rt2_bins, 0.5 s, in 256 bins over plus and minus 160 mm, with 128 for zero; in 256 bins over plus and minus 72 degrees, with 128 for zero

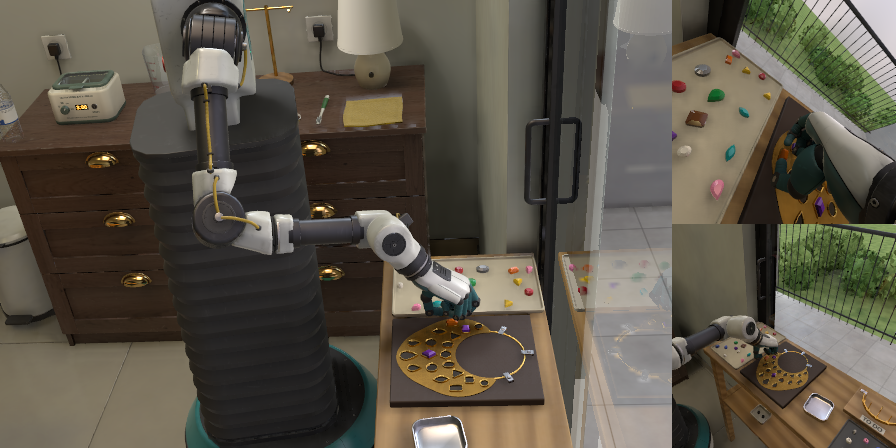R 386 -462 30, -1 0 -100, 97 -24 -1, 11, tips 18 29 106, 18 66 108, 6 44 74, -10 40 65, -21 39 58. Base. Camera 147 -1714 1086, 3 84 -54, 99 -10 -10

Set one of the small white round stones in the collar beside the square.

0 112 206 125 128 128 130 225 128 128 128 128 128 128 128 128 128 128 128 128 128 128 128 128 128 128
